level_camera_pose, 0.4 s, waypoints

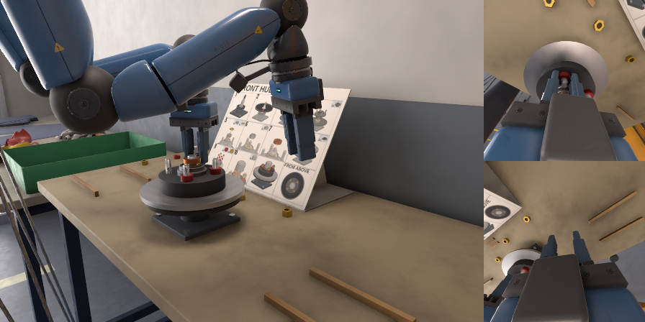R 98 155 632, 15 99 4, 27 0 -96, 34. L -106 213 812, 0 100 0, 94 0 -34, 24. Base. Camera 341, -1 26 96, 100 2 0
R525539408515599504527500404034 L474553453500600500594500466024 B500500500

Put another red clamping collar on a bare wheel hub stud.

L474555453500600500594500466000
